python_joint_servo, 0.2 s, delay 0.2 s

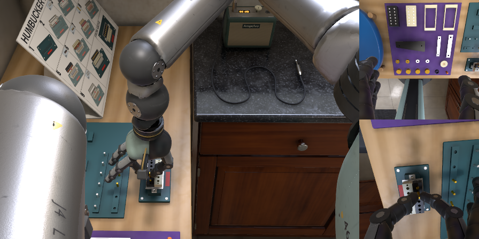R joints 100 63 -114 123 -73 -7 143, 427 -314 57, 5 0 -100, 100 9 5, 1, tips 0 -10 145, 23 88 140, 0 8 147, -23 87 141. L joints 130 4 -116 97 -62 37 -86, 485 -28 256, 0 0 -100, 0 -100 0, 126, tips 0 76 145, 23 -74 147, 0 -74 147, -23 -74 147. Torso joints 719. Base. Camera 311 150 769, 7 -66 -75, -100 -10 0
right.servo_j([1.745, 1.106, -1.997, 2.143, -1.271, -0.122, 2.492])
right.gripper.move(0.001)
right.move_thumb(0.000, -0.010, 0.145)
right.move_index(0.023, 0.088, 0.140)
right.move_middle(0.000, 0.008, 0.147)
right.move_ring(-0.023, 0.087, 0.141)
left.servo_j([2.268, 0.064, -2.027, 1.700, -1.077, 0.639, -1.507])
left.gripper.move(0.126)
left.move_thumb(0.000, 0.076, 0.145)
left.move_index(0.023, -0.074, 0.147)
left.move_middle(0.000, -0.074, 0.147)
left.move_ring(-0.023, -0.074, 0.147)
torso.move(0.719)
base.move(0.000, 0.000, 0.000)

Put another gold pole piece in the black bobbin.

right.servo_j([1.738, 1.106, -1.999, 2.141, -1.265, -0.129, 2.487])
right.gripper.move(0.000)
right.move_thumb(0.000, -0.006, 0.143)
right.move_middle(0.000, 0.000, 0.143)
